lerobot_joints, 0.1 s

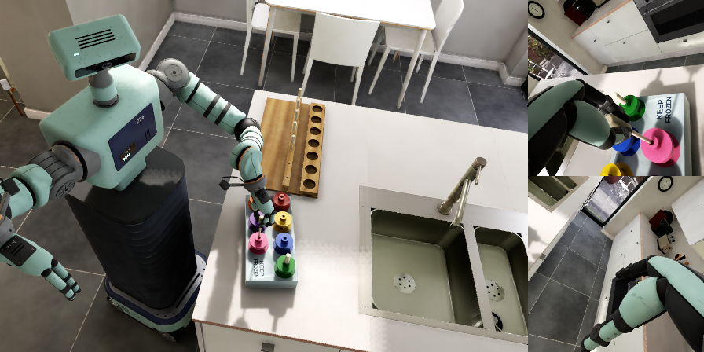R joints -18 106 70 92 149 -127 60, 313 -466 503, 0 0 -100, 100 0 0, 81, tips 13 -10 103, 18 89 104, 3 90 105. L joints 59 21 -37 101 72 -113 82, 503 0 193, 0 -8 -100, -95 30 -3, 5, tips 13 -29 104, 20 -45 106, 6 -48 105. Torso joints 356. Base. Camera 728 -578 1160, -24 59 -77, 89 46 8
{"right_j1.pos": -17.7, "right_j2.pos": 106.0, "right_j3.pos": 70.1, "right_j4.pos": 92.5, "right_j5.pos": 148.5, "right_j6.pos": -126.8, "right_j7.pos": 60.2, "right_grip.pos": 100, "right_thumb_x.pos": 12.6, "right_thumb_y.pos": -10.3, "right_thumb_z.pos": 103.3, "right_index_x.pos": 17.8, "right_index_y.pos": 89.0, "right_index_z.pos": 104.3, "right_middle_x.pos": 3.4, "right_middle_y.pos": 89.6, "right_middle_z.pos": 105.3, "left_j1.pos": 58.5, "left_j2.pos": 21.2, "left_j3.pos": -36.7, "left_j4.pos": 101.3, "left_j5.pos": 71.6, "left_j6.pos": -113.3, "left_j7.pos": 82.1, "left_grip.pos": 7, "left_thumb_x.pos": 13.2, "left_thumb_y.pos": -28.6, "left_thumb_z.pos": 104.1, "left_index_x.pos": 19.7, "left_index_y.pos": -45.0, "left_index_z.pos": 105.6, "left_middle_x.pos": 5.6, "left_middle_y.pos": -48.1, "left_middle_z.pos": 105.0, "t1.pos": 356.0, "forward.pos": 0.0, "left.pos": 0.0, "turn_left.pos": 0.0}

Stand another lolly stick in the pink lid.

{"right_j1.pos": -17.7, "right_j2.pos": 106.0, "right_j3.pos": 70.1, "right_j4.pos": 92.5, "right_j5.pos": 148.5, "right_j6.pos": -126.8, "right_j7.pos": 60.2, "right_grip.pos": 100, "right_thumb_x.pos": 12.6, "right_thumb_y.pos": -10.3, "right_thumb_z.pos": 103.3, "right_index_x.pos": 17.8, "right_index_y.pos": 89.0, "right_index_z.pos": 104.3, "right_middle_x.pos": 3.4, "right_middle_y.pos": 89.6, "right_middle_z.pos": 105.3, "left_j1.pos": 57.9, "left_j2.pos": 21.0, "left_j3.pos": -37.2, "left_j4.pos": 101.2, "left_j5.pos": 70.4, "left_j6.pos": -112.3, "left_j7.pos": 81.6, "left_grip.pos": 0, "left_thumb_x.pos": 14.8, "left_thumb_y.pos": -44.3, "left_thumb_z.pos": 98.3, "left_index_x.pos": 18.0, "left_index_y.pos": -36.8, "left_index_z.pos": 102.3, "left_middle_x.pos": 5.2, "left_middle_y.pos": -40.1, "left_middle_z.pos": 101.2, "t1.pos": 356.0, "forward.pos": -0.1, "left.pos": 0.0, "turn_left.pos": 0.0}
